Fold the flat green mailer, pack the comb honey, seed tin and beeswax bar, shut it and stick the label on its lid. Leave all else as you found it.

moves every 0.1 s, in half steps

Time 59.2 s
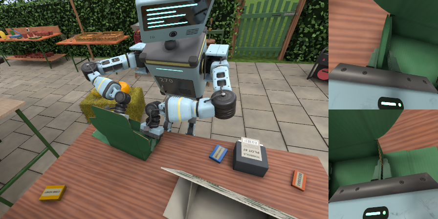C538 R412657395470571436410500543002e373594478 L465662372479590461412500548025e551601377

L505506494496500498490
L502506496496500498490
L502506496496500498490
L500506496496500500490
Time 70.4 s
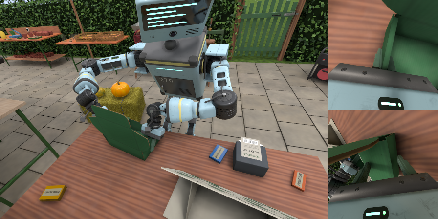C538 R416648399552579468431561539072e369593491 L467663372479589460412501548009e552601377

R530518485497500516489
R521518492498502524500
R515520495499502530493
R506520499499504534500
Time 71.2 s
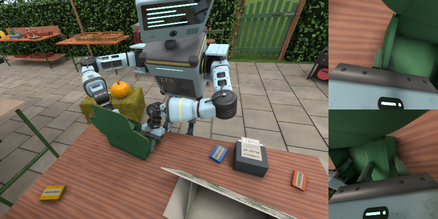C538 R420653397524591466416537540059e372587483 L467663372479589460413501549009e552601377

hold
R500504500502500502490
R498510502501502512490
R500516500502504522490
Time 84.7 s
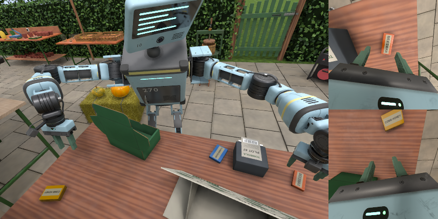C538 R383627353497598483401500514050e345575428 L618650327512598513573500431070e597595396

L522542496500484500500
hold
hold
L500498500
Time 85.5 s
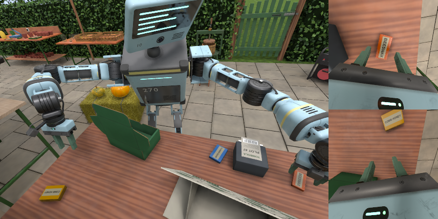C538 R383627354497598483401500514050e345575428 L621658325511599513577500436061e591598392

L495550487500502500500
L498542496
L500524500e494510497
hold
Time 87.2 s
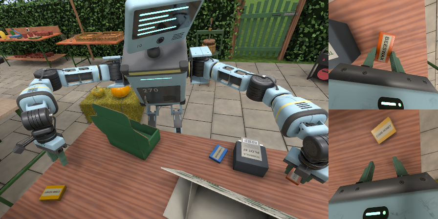C538 R373638341493599485408500540060e348577422 L608650324514598511562500421039e595594394

R466544451498538500536 L424464499502538502500
R475530464498538500500e521502470 L426474501502538500500
R483518472500538502500 L426478499502536500500
R488508479500538502500 L426482501504536502500
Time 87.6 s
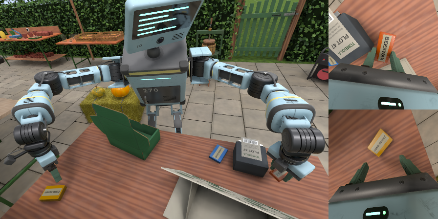C538 R369643333489599487424500564088e353579414 L592644324516598509538502407039e596592395

R490508481500538500500 L424486501504536502500
R488504483498538500500 L423488505502536502500
R489502485498536500500 L425488507502536502500e491490493
R491500487500536500500 L425488511502536502500e489488491
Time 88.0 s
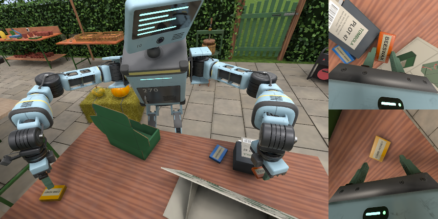C538 R366644330486599490445500583088e356579410 L575642325517598506511504401039e594590394

R491500487500538500500 L422490515502538502500e491492493
R491504487500538502500 L422494521502538502500e492494495
R491506487500536502500 L421494525502536502500e491498493
R493508487500536500500 L419496531500536502500e491498493
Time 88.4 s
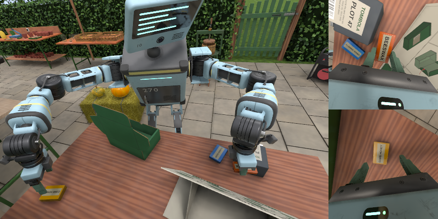C538 R364645327483598495471500596088e360579406 L558640330517598502483505402039e592589392

R491516487500538500500 L418500536500536502500
R493530485500536500500 L416498542502536502500
R493558487500534500500 L415504550502536502500
R495552491500524500500 L415504554500536502500
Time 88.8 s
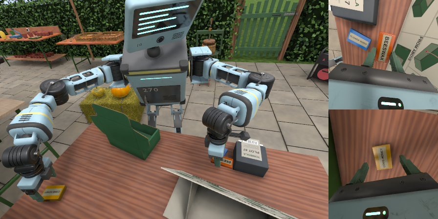C538 R363652325483599499494500600088e365584400 L542640338517599498459505409039e590590391

R496524498500510500500 L416506558500536502500e483500488
R498502500 L418506561502536504500e479500486
L420504561502536504500e477500486
L420500557500536502500
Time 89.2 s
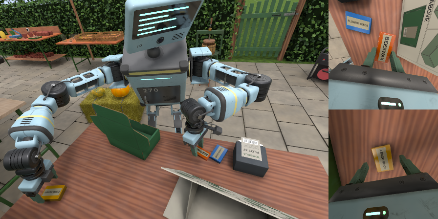C538 R362655324483599500499500600088e366586400 L524642351513599494436504424039e586590388

L423500551500536502500
L425498549500538502500
L430494544500536502500
L434494540500536502500
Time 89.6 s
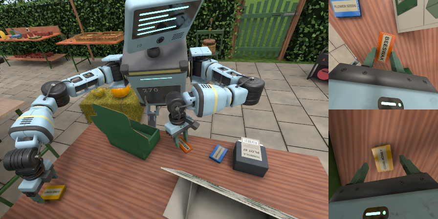C538 R362655324483598500499500600088e366586399 L507641362510599490417503444039e577590383

L434492538500536502500e456492482
L434490536500536502500e453488484
R500500500 L437488534500536502500
L441486529500536502500
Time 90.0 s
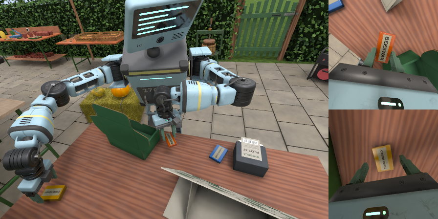C538 R362654324483599500499500600088e366585400 L493639369506599487405502469039e566588380

L443488527500538502500
L443486525498538502500
L443488525498536502500
L444490523498536502500
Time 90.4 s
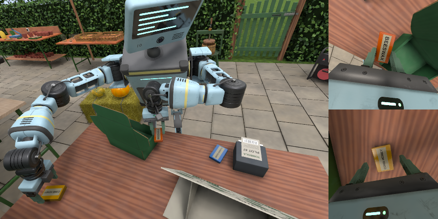C538 R362655324483598500499500600088e366586399 L480636375502599485400501497039e556587377

L446492523498536502500
L446498523498536502500e456494496
L446506523498536502500e454496498
L444520523498536502500
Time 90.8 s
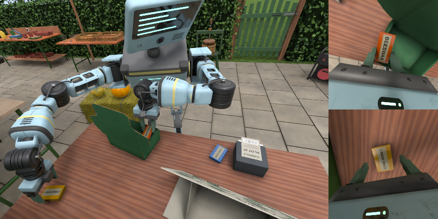C538 R362655324483598500499500600088e366586399 L468636380497599484403501525039e546586377

L444538523500536502500
L450564521500530502500
L462584517498524502500
L477588510498516502500
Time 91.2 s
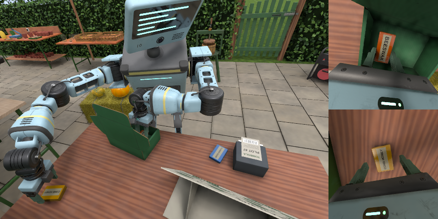C538 R362655324483599500499500600088e366586399 L457652385492599485412500548039e537594377

L487580507500508502500e488540503
L494562503
L498544500
L500524500
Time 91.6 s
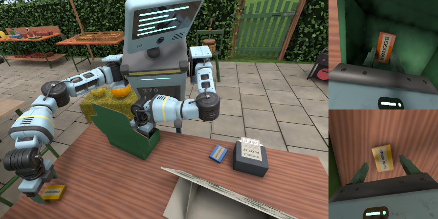C538 R362655324483599500499500600088e366586399 L456664385491598485413500550039e535602377

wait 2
L500500500
hold
L500500500500500500509
hold
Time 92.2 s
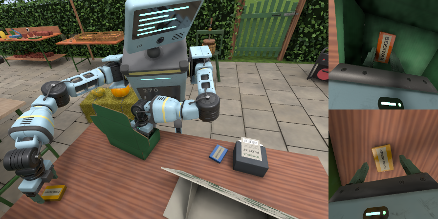C538 R362655324483599500499500600088e366586399 L456665385491598485413500549039e535602377

hold
hold
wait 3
R500504500500500500497
R504522498500502500500
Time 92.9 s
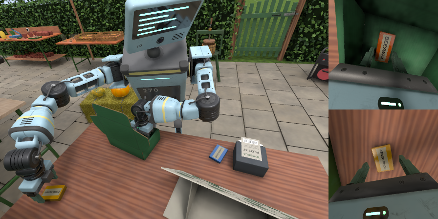C538 R362656324483599500499500600085e366586399 L456664385491598485413500550048e535602377

R506542499500504500493
R504546498
R500538500
R500522500
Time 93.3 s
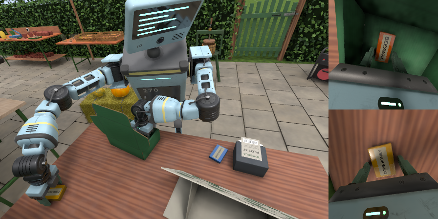C538 R363664324483598500501500600079e368591398 L456664385491598485413500549048e535602377

hold
hold
R500500500500500500477
hold
hold
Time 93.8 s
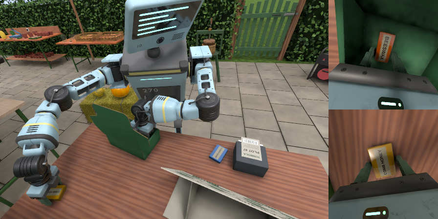C538 R363665324483598500501500600072e368591398 L456664385491598485413500550048e535602377

hold
hold
hold
R507456511500496500497 L504458500
R514414521500490500500 L508416499
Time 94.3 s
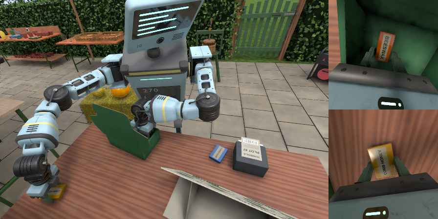C538 R363664324483598500500500600058e366589399 L456664385491599485413500549048e536601377

R526400539498480498500e458436542 L516400502e516440496
R539416556500474496500 L528406503
R548432569500468496500 L542414500
R556444572501464494500 L558428499
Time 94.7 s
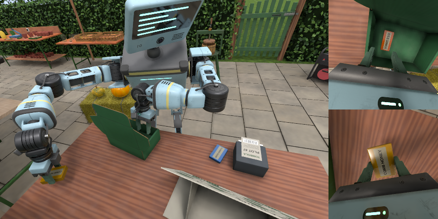C538 R371643336485599496481501598058e356578410 L462641386491598485413500549048e542589376

R560444570503464494500 L576448501
R558442562503466494500 L590468502
R537464536500478496500 L596486501e593490517
R513486513 L598492501
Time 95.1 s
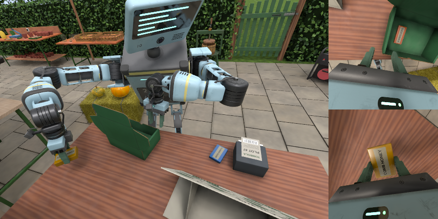C538 R382633348489599493459502591058e351574418 L480632386491598485413499549048e561586378

L598490501
L598486501500500498500
L596476501
L594470501
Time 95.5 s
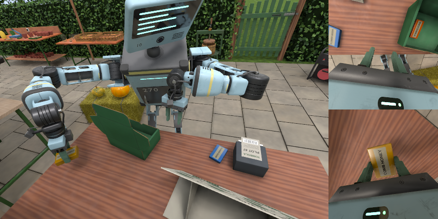C538 R383633348490599494458502591058e351573419 L502629386491598485413500549048e583585386

L592464501
L582464500e579484560
L550476501
L518490500
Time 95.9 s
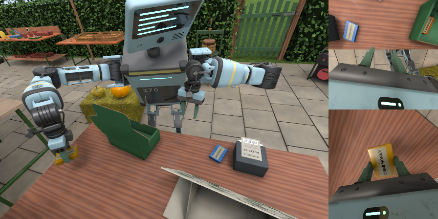C538 R383633348490599494459502591058e351574419 L518622387491598485413499549048e599583398

R500500498
hold
L500502500
hold
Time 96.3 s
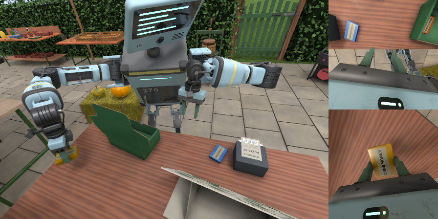C538 R383633348490599494459502591058e351574418 L518622386491599485413500549048e599583398

B497501496
B490503483
B480505466
B471508450
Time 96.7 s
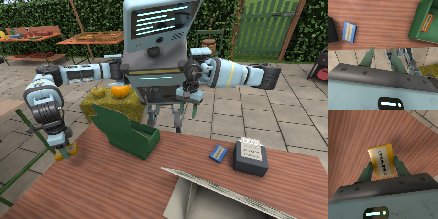C538 R377633357489599495463501593058e349574429 L515622388491599486416500554048e596583396

B465510440
B463511435
R502498500 B465511438
B469509446
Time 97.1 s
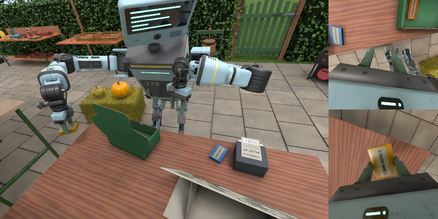C538 R362633394489599496481502598058e348574470 L503622399488599488427500568048e584583392

B476507458
B486504475
hold
hold
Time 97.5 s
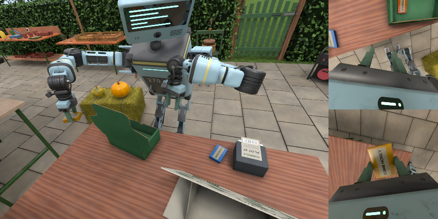C538 R358632412488599497490502599058e350574488 L499622405487598489433500574048e578583390

hold
hold
hold
hold
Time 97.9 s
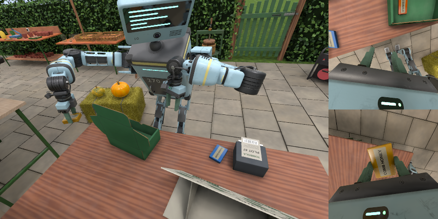C538 R358633411488599497489502599058e349574487 L498622404487599489433500574048e578583390

hold
R543496508500486502500 L531518475502496496500
R587490518500470504500 L563534452507492493505
R606492522497464506500 L578542443509490491500
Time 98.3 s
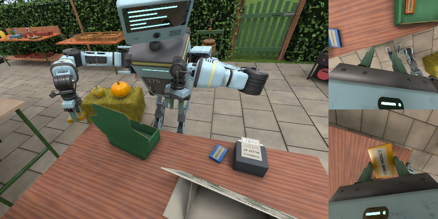C538 R366632412487599496478502598058e350573488 L505626399490599491431500572053e585586393

R605500518498464504500e507488487 L574540441509490491526
R599512513498464502500e512486475 L572538440509490493500
R600518505498464502500 L572536440509490493500
R601514491498464502500 L576532439505494494500
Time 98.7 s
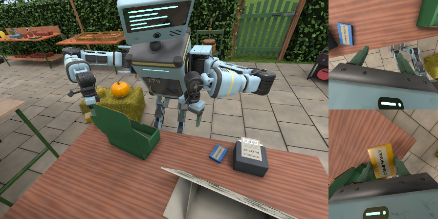C538 R389634415486598490453503588058e352571482 L521634386497600498426499567079e598591401

R601504477498464500500 L576528439502496496500
R596494467500464500500e541480432 L576528439
R594490459502464500500e551478424 L576530439500498498500
R593496451502464502500e558488421 L574536441
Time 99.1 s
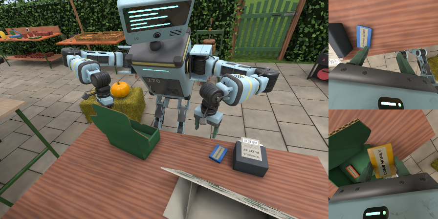C538 R410633408489598486431502572058e361567467 L538640373499600500424499565079e607593409

R589510450502464502500e559500423 L568546444500498498500
R577536455502470500500e553514433 L554562455
R562562464502476500500 L541572468500500498500
R540586476500484500500 L522548482
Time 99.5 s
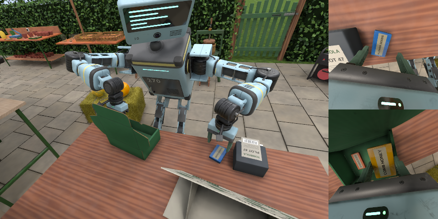C538 R427641398491599486416500554058e373570452 L551654363500600501424499565079e609596413

R523596486500490500500 L507516495
R511588495
R504572498500498500500
R500552498
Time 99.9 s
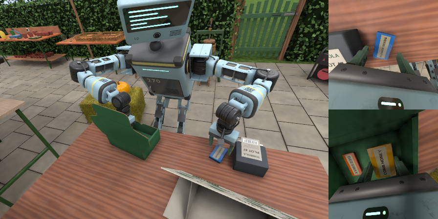C538 R431660396491599486413499550058e376581446 L551656362500600500424500565079e610597413

R500536500498500500509
R500518502
R500504502
hold
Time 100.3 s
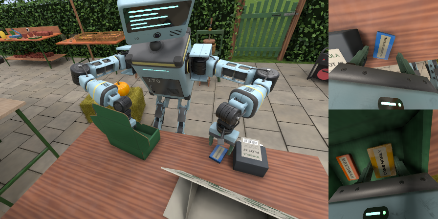C538 R431664396491598485413500550058e376584445 L551656362500600500424500565079e610597413

R500502500
hold
hold
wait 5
L498498500
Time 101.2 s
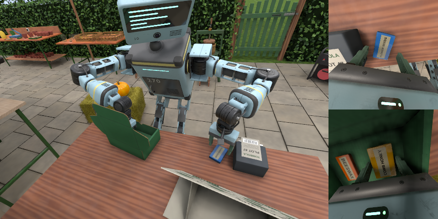C538 R431665396491598485413500550067e376584445 L551656362500600500424500565079e610597413

hold
hold
hold
L504522502500502500500
L506544505500504500496
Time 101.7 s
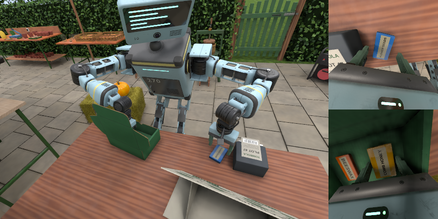C538 R431665396491598485413500550067e376584445 L551657363500600500424500565079e610597413

L504548504
L502538500
L500524500
hold
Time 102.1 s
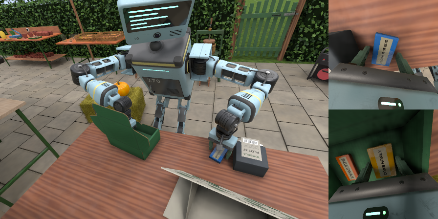C538 R431665396491598485413500550067e376584445 L552665363500600500425500566075e609599413

hold
L500500500500500500477
hold
hold
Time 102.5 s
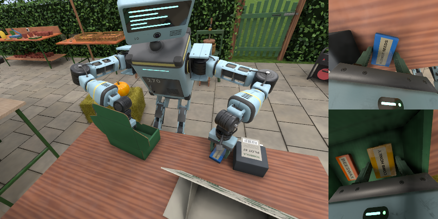C538 R431665396491598485413500550067e376584445 L552665363500600500425500566061e609599413

hold
hold
L500500500500500500496
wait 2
R498456504e495468510 L485458505498498500500e500484498
R495412510e488444519 L467420511e493476489
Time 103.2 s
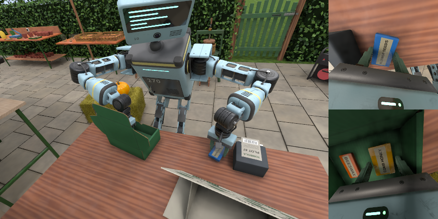C538 R431661396491598485413500550067e376581446 L551662363500600500425500566055e609598413

R488396517e481438530 L440420520498496502500
R480404524502500500497 L419446529498494504500
R463416533502500500497 L407466529496492504500
R446434545500500500484 L400480533495492506500
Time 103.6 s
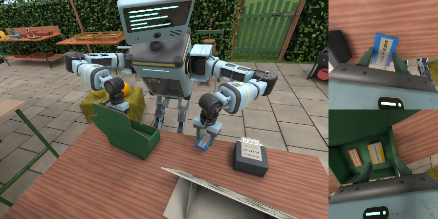C538 R425638403491598485413500550057e370570454 L532649369498600496421501562055e604596407

R430462556 L400482537493492507500
R422486561e438498583 L402476539493490507500e452494457
R418500563e441508589 L403472531495492506500e434490452
R418500561e445514595 L401472523500494502500e419490448
